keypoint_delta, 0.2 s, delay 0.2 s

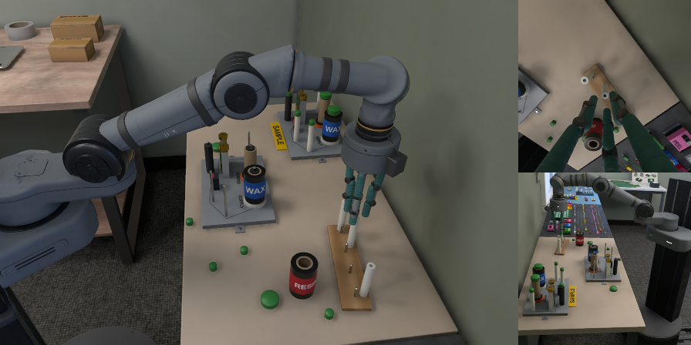R 206 593 613, 0 100 0, 99 0 12, 29. Base. Camera 718, 0 62 78, 100 0 0

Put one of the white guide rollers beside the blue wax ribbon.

R505519505500499501500499502 B500500500
